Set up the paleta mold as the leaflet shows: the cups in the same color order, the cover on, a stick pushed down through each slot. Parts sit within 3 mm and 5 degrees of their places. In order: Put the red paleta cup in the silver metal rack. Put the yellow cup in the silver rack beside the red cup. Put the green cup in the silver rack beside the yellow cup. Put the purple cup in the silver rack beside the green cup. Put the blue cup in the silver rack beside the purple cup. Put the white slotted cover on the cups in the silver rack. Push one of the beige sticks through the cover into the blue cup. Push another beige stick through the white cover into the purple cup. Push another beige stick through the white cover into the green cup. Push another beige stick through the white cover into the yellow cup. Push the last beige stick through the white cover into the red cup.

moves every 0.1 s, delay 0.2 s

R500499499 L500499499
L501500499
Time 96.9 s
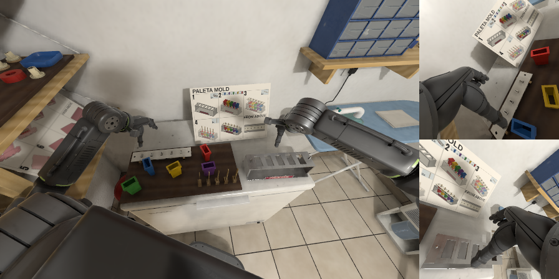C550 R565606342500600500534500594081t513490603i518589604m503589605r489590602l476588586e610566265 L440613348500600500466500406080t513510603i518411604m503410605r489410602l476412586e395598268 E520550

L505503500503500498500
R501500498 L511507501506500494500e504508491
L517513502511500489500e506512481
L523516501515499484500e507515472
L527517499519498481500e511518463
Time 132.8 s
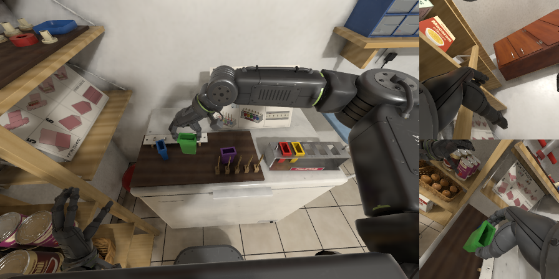C550 R491590327499600501402499518054t512506605i520573606m506573605r492535547l482535543e586544306 L431593280511494599530595502080t513510603i518411604m503410605r489410602l476412586e439594169 E497550

R578500508499531499500e559500455
R578501508499531499500e555503451
R578501508499531499500e550505448
R578501508499530499500e543505447
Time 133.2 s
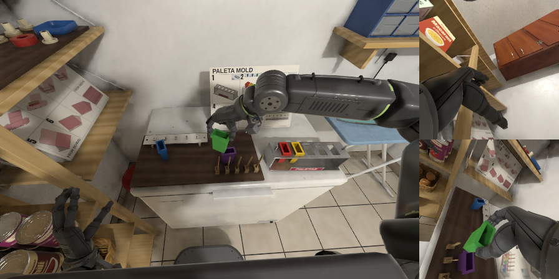C550 R517590330499600501414498552054t512506605i520573606m506573605r492535547l482535542e607543291 L431593280511494599530595502080t513510603i518411604m503410605r489410602l476412586e439594169 E497550

R578500508499530499500
R578500508499530499500
R578500508499531499500
R578501508500531499500
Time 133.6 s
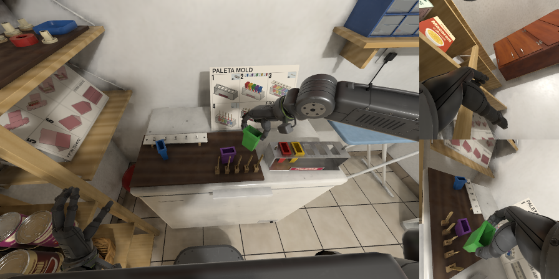C550 R544590333499600500438499578054t512506605i520573606m506573605r492535547l482535542e621546273 L431593280511494599530595502080t513510603i518411604m503410605r489410602l476412586e439594169 E497550

R578501508500531499500
R579502508500531499500
R579503509499529499500
R577507508499527499500
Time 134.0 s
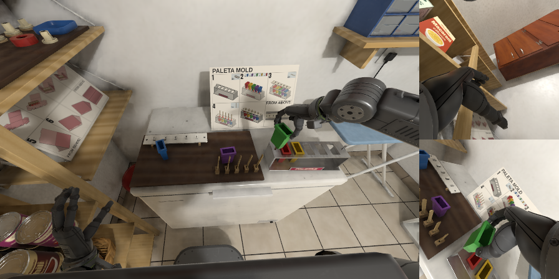C550 R573590336498600501474499597054t512506605i520573606m506573605r492535547l482535542e628549256 L431593280511494599530595502080t513510603i518411604m503410605r489410602l476412586e439594169 E497550

R573513508499521499500
R565520507500516498500
R548525505500509498500
R529525503
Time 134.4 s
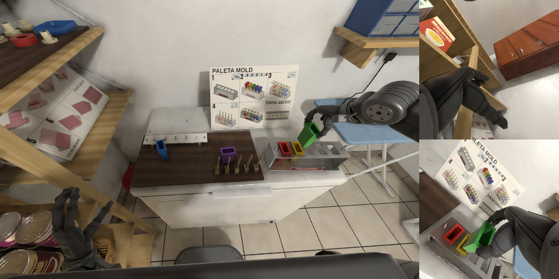C550 R597595338499600500498500600054t512506605i520573606m506573605r492535547l482535542e629551247 L431593280511494599530595502080t513510603i518411604m503410605r489410602l476412586e439594169 E497550

R513518501500502499500
hold
hold
hold
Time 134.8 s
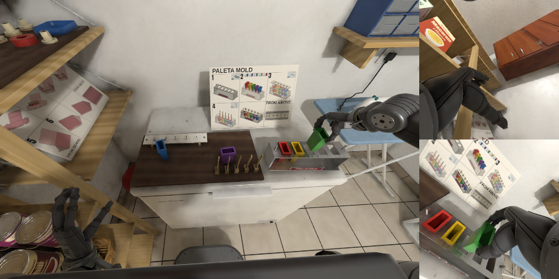C550 R603601339499600500500500600054t512506605i520573606m506573605r492535547l482535542e629552245 L431593280511494599530595502080t513510603i518411604m503410605r489410602l476412586e439594169 E497550

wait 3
R498499500
hold
hold
R498500500
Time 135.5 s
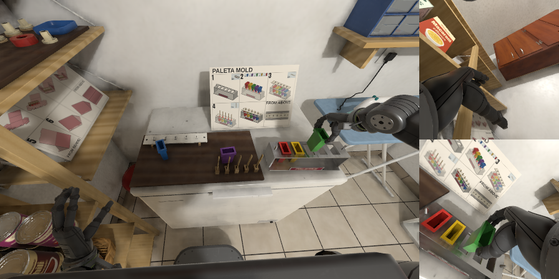C550 R603601339499600500500500600054t512506605i520573606m506573605r492535547l482535542e629552245 L431593280511494599530595502080t513510603i518411604m503410605r489410602l476412586e439594169 E497550

hold
hold
R498508501500499499500
R498518501
R498530501499499499500
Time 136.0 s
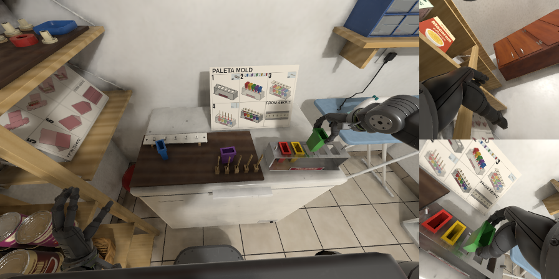C550 R602603339500600500500500600054t512506605i520573606m506573605r492535547l482535542e629552246 L431593280511494599530595502080t513510603i518411604m503410605r489410602l476412586e439594169 E497550

R499536500
R499537500
R499534500
R499527499
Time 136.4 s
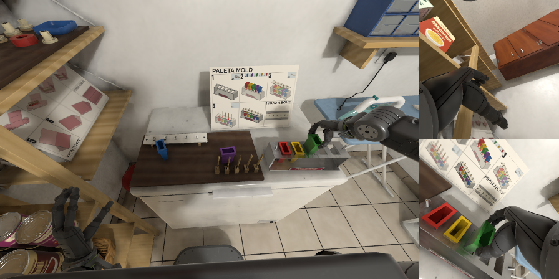C550 R602615339500600499499501600054t512506605i520573606m506573605r492535547l482535542e629553248 L431593280511494599530595502080t513510603i518411604m503410605r489410602l476412586e439594169 E497550

R499519499
R499511499
R499505500t501512499i500495500m499493499r500501500
R499502500t500504500i500498500m500498500
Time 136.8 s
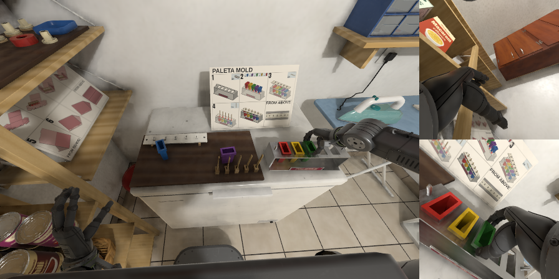C550 R602621339500600499499501600054t512506605i520573606m506573605r492535547l482535542e629554250 L431593280511494599530595502080t513510603i518411604m503410605r489410602l476412586e439594169 E497550

R499501500t500499500i500501500m500501500r500499500
Rt500499500m500501500r500499500
Rt500499500i500502500m500502500
Rt500498500i500503500m500503500
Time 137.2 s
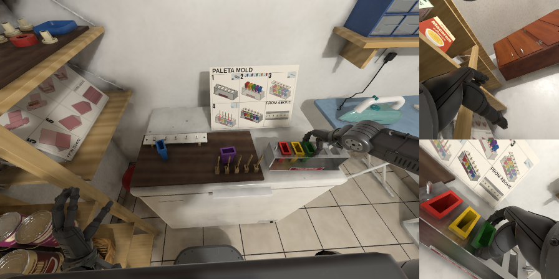C550 R602622340500600499499501600058t512504604i520575606m506575605r492535547l482535542e629554251 L431593280511494599530595502080t513510603i518411604m503410605r489410602l476412586e439594169 E497550

Rt500494500i500506500m500506500r500500501l500499501
Ri500504500r500499503l501498502
Rl500499503
R499498499t500497500i500502500m500503500r500499506l500499503
R499489499l500499505
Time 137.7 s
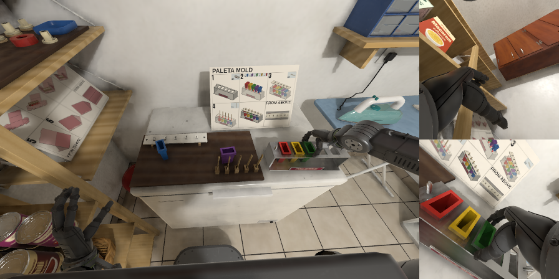C550 R602622340500600499499501600069t512498604i520580606m506580605r492534549l482534544e629554251 L431593280511494599530595502080t513510603i518411604m503410605r489410602l476412586e439594169 E497550

R496479499500498500500
R484471499500493500500r500500502
R469469498500485500500
R455475498500476500500l500500501
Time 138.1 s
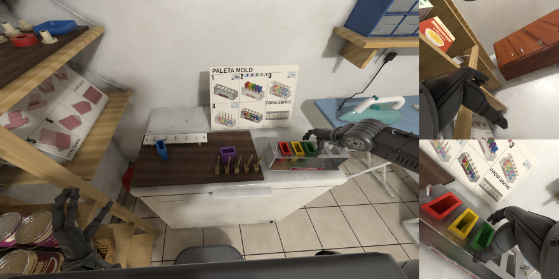C550 R601618339500600499498501600073t512496604i520582606m506582606r492534554l482533549e629553249 L431593280511494599530595502080t513510603i518411604m503410605r489410602l476412586e439594169 E497550

R447484498500468500500
R443493498500464500500
R442498498500462501500
R442501498500462501500
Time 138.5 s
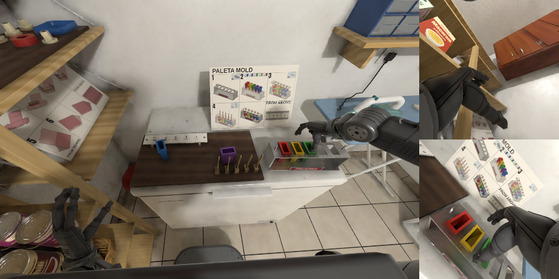C550 R585610339501600500465501594073t512496604i520582606m506582605r492533555l482533550e628553253 L431593280511494599530595502080t513510603i518411604m503410605r489410602l476412586e439594169 E497550

R442503497500461501500
R442505497500461501500e486502539
R442505497500461501500e483502541
R442505498500462501500e479503544
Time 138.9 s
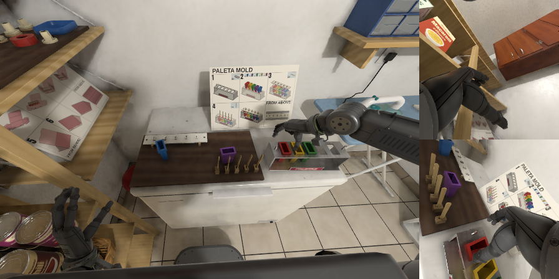C550 R567611338501600500431501572073t512496604i520582606m506582605r492533555l482533550e625554264 L431593280511494599530595502080t513510603i518411604m503410605r489410602l476412586e439594169 E497550

R442505497500462501500e475506545
R442505497500462500500e470506547
R442505497500462500500e466506547
R441505497500464500500
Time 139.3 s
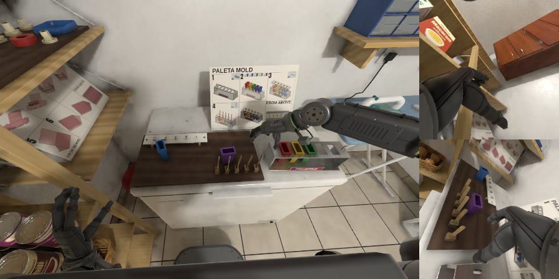C550 R548612338500600500406500534073t512496604i520582606m506582605r492533555l482533550e617555280 L431593280511495599530595502080t513510603i518411604m503410605r489410602l476412586e439594169 E497550

R442505497500467501500
R449504497500477501500
R460503497501486501500
R476501498
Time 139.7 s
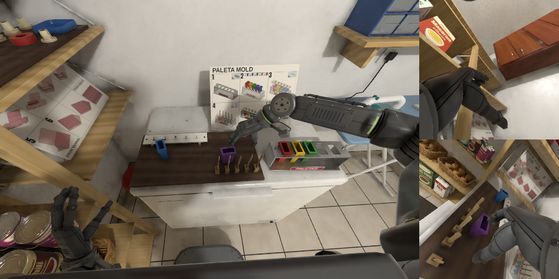C550 R528614337501600500400501492073t512496604i520582606m506582605r492533555l482533550e604557295 L431592280511495599530595502080t513510603i518411604m503410605r489410602l476412586e439594169 E497550

R489500498
R497499499500500500500
R500500499
hold
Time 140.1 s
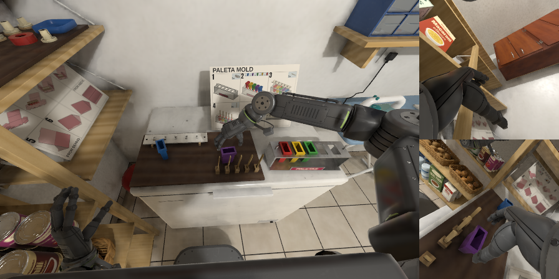C550 R520615337500600500401500484073t512496604i520582606m506582605r492533555l482533550e600558298 L431592280511494599530595502080t513510603i518411604m503410605r489410602l476412586e440594169 E497550

R500501499
R501507499
R502515498
R502520498
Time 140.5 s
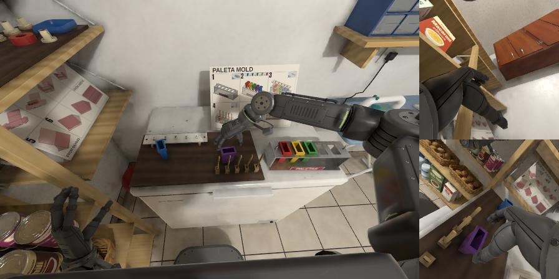C550 R520615337500600500401500484073t512496604i520582606m506582605r492533555l482533550e600559298 L431592280511495599530595502080t513510603i518411604m503410605r489410602l476412586e439594169 E497550

R501520498t500503500i500498500m500498500
R500514499t500509500i500493500m500492500
Rt500512500i500489500m500489500
R500502499t500510500i500490500m500489500
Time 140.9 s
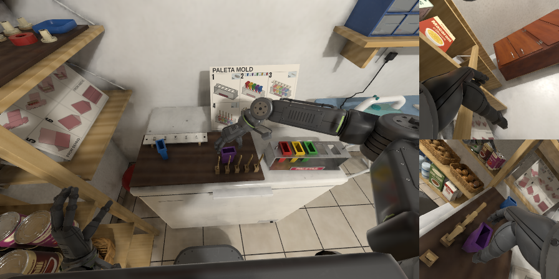C550 R520621336500600500401500484070t512498605i520580606m506581605r492533555l482533550e599562298 L431592280511495599530595502080t513510603i518411604m503410605r489410602l476412586e439594169 E497550

Rt500503500i499500500m500499500
R500500499t501509500i499499500m500498499r500501499l501500498
Rt501515499i499496500m499495499r500500497
Rt501515499i500494500
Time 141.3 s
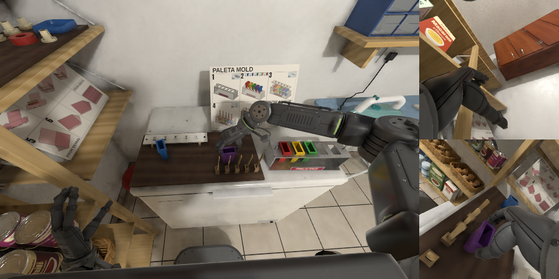C550 R520623337500600500401500484056t513505605i520574606m506574605r492534555l482533550e599562298 L431592280511495599530595502080t513510603i518411604m503410605r489410602l476412586e439594169 E497550

Rt500515499i500491500m500491499r500500498l501500498
Rt500515499r500500498
R500500498r500500498l500500498
Rr500500498l500500498e500497500
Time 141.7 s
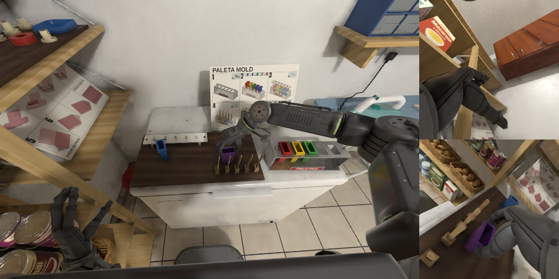C550 R520623337500600500401500484054t513507605i520574606m505574605r492534552l483533547e599562298 L431592280511495599530595502080t513510603i518411604m503410605r489410602l476412586e439594169 E497550

hold
Rr500500498l500501498
hold
hold
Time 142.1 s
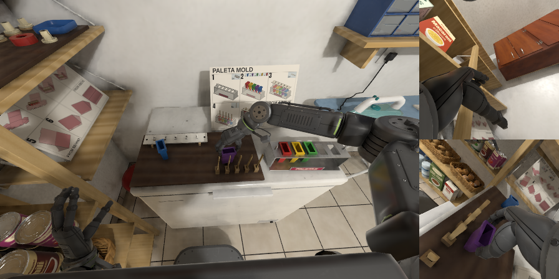C550 R520623336500600500401500484054t512507605i520574606m506574605r492534550l483533545e599562298 L431593280511494599530595502080t513510603i518411604m503410605r489410602l476412586e439594169 E497550

R500490499500501500500r499501499l500501499
R502479499500502500500
R506462499500506501500
R513451499500511500500
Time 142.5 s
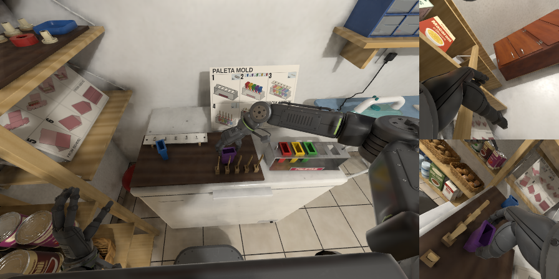C550 R520621336500600500401500485054t512507605i520574606m506574605r492534548l482534543e600561298 L431593280511495599530595502080t513510603i518411604m503410605r489410602l476412586e439594169 E497550

R525447499500520500500r500501499l500501499e528472478
R537451500500527500500e535472469
R550460500500532500500e538476459
R558470501499535500500
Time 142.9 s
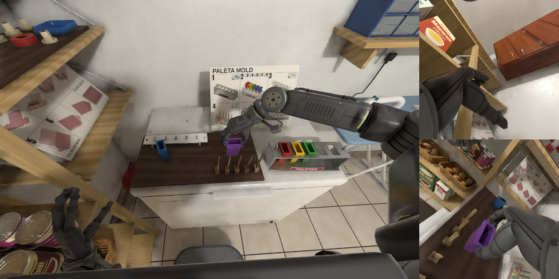C550 R530603336500600501401500510054t512507605i520574606m506574605r491535547l482535543e608553291 L431593280511494599530595502080t513510603i518411604m503410605r489410602l476412586e439594169 E497550

R564480501499536500500
R566487501499536500500
R568492501500535500500
R568495501500535500500
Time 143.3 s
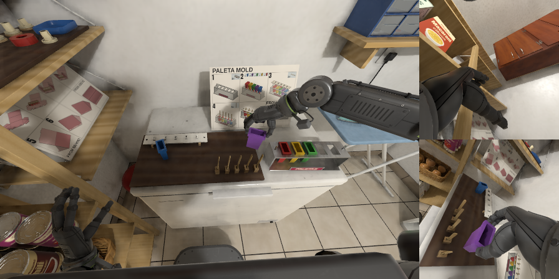C550 R552595337499600500414500551054t512507605i520573606m506574605r492535547l482535543e621549274 L431593280511494599530595502080t513510603i518411604m503410605r489410602l476412586e439594169 E497550

R568497501500535500500
R568497502500536499500
R568498502499536499500
R568498502499536499500
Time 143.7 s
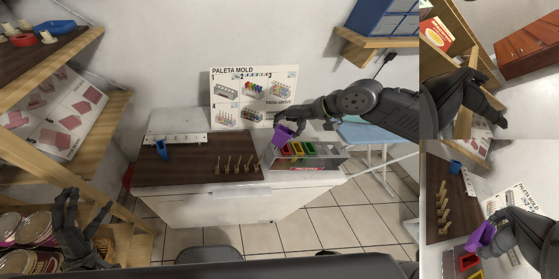C550 R572594338499600500438499578054t512507605i520573606m506574605r492535547l482535543e627550257 L431593280511494599530595502080t513510603i518411604m503410605r489410602l476412586e439594169 E497550

R568500502500536499500
R568502502500535499500
R566506502500531499500
R562511501500525499500
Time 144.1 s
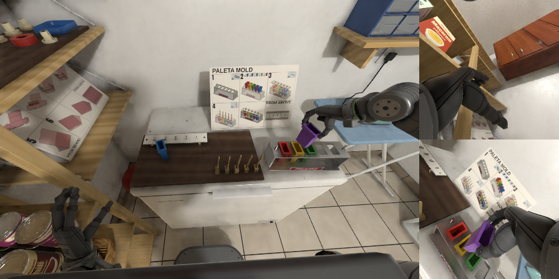C550 R596594338499600500476499597054t512507605i520573606m506574605r492535547l482535543e629551246 L431593280511494599530595502080t513510603i518411604m503410605r489410602l476412586e439594169 E497550

R547516501500516499500
R530518501500509499500
R514514501
R505507500
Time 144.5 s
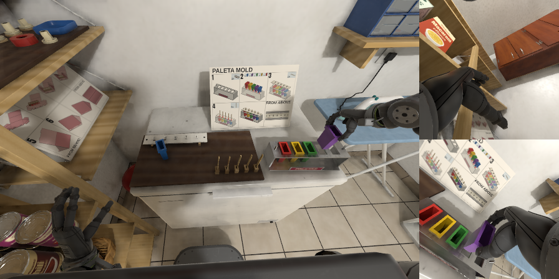C550 R613599339498600500500500600054t512507605i520573606m506574605r492535547l482535543e630552242 L431593280511494599530595502080t513510603i518411604m503410605r489410602l476412586e439594169 E497550

hold
hold
R499500500500500499500
hold
hold
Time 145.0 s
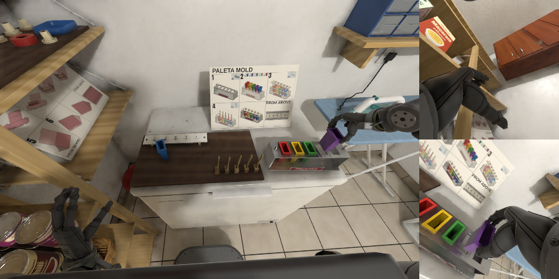C550 R615601339499600500501500600054t512507605i520573606m506574605r492535547l482535543e630552242 L431593280511494599530595502080t513510603i518411604m503410605r489410602l476412586e439594169 E497550

R497508501499500500500
R497518501
R497530501
R498536501499500500500
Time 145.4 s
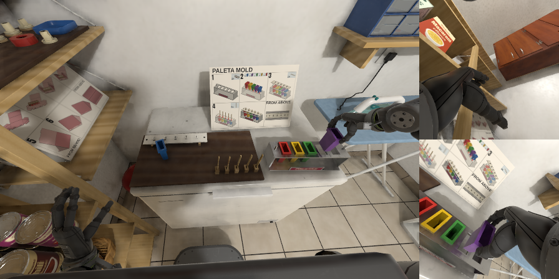C550 R615602339500600500501500600054t512507605i520573606m506574605r492535547l482535543e630552243 L431593280511494599530595502080t513510603i518411604m503410605r489410602l476412586e439594169 E497550

R498538500
R499535499
R499528499
R499519499
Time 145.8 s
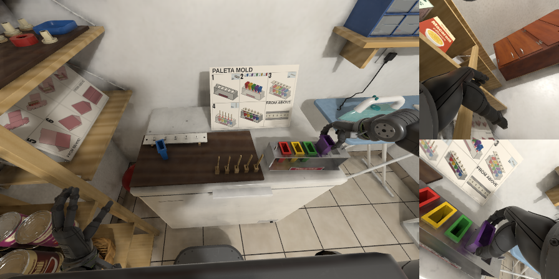C550 R615616339499600498501502600054t512507605i520573606m506574605r492535547l482535543e629553246 L431593280511495599530595502080t513510603i518411604m503410605r489410602l476412586e439594169 E497550

R499511500
R499505500t501512500i499494500m499494500r500501500
R499502500t500504500i500498500m500498500
R499501499t500499500i500501500m500501500r500499500
